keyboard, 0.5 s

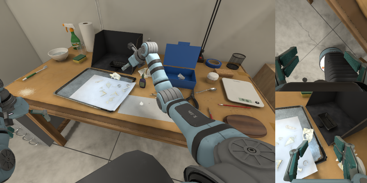R -54 379 642, -45 68 57, 71 -12 70, 73. L -453 457 267, 0 100 0, 86 0 51, 120. Camera 495, 0 68 73, 100 0 0

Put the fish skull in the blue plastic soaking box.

R> a68 f15 i3 q5 j3
